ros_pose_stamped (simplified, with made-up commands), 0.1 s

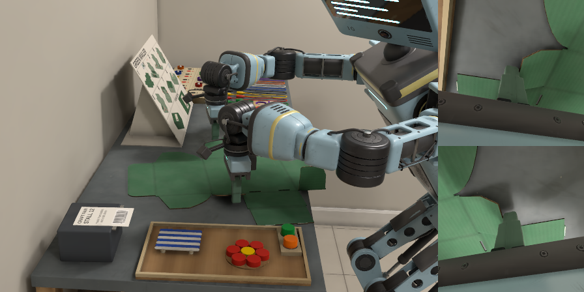R 626 -114 32, 0 -1 -100, 11 -99 1, 0. L 584 254 31, -1 0 -100, 11 -99 0, 0. Base. Camera 673 1438 665, -4 -92 -39, -100 3 2
right_pose: {position: {x: 0.6259, y: -0.1143, z: 0.0318}, orientation: {x: 0.998, y: 0.055, z: -0.002, w: 0.005}}
right_gripper: {position: 0.0000}
left_pose: {position: {x: 0.5839, y: 0.2536, z: 0.0311}, orientation: {x: 0.999, y: 0.053, z: -0.005, w: 0.001}}
left_gripper: {position: 0.0000}
base: {forward: 0.0000, left: 0.0000, turn_left: 0.000}

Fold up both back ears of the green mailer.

right_pose: {position: {x: 0.6241, y: -0.0988, z: 0.0515}, orientation: {x: 0.998, y: 0.056, z: -0.003, w: 0.000}}
right_gripper: {position: 0.0004}
left_pose: {position: {x: 0.5857, y: 0.2385, z: 0.0504}, orientation: {x: 0.999, y: 0.053, z: -0.003, w: 0.006}}
left_gripper: {position: 0.0004}
